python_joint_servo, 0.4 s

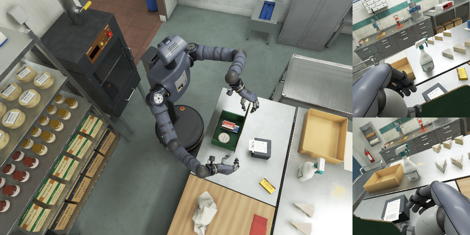R joints 49 29 5 73 75 -84 23, 657 -285 235, -1 87 -50, 100 1 0, 30, tips 15 24 125, 21 69 125, 4 69 125, -12 70 122, -28 72 109. L joints 99 16 -68 92 51 -92 83, 607 -23 362, 25 -27 -93, -96 -19 -21, 24, tips 15 -27 125, 21 -66 125, 4 -66 125, -12 -68 122, -28 -69 109. Torso joints 692. Base. Camera 677 -675 1483, -32 32 -89, 83 55 -11
right.servo_j([0.852, 0.510, 0.082, 1.266, 1.306, -1.474, 0.395])
right.gripper.move(0.030)
right.move_thumb(0.015, 0.024, 0.125)
right.move_index(0.021, 0.069, 0.125)
right.move_middle(0.004, 0.069, 0.125)
right.move_ring(-0.012, 0.070, 0.122)
right.move_little(-0.028, 0.072, 0.109)
left.servo_j([1.720, 0.278, -1.180, 1.608, 0.898, -1.610, 1.453])
left.gripper.move(0.024)
left.move_thumb(0.015, -0.027, 0.125)
left.move_index(0.021, -0.066, 0.125)
left.move_middle(0.004, -0.066, 0.125)
left.move_ring(-0.012, -0.068, 0.122)
left.move_little(-0.028, -0.069, 0.109)
torso.move(0.692)
base.move(0.000, 0.000, 0.000)

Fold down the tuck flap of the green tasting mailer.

right.servo_j([0.852, 0.510, 0.082, 1.267, 1.305, -1.474, 0.397])
right.gripper.move(0.031)
right.move_index(0.021, 0.070, 0.126)
right.move_little(-0.028, 0.073, 0.109)
left.servo_j([1.666, 0.296, -1.202, 1.656, 0.855, -1.591, 1.486])
left.gripper.move(0.022)
left.move_thumb(0.015, -0.030, 0.125)
left.move_index(0.021, -0.065, 0.125)
left.move_middle(0.004, -0.064, 0.125)
left.move_ring(-0.012, -0.065, 0.122)
left.move_little(-0.028, -0.066, 0.109)
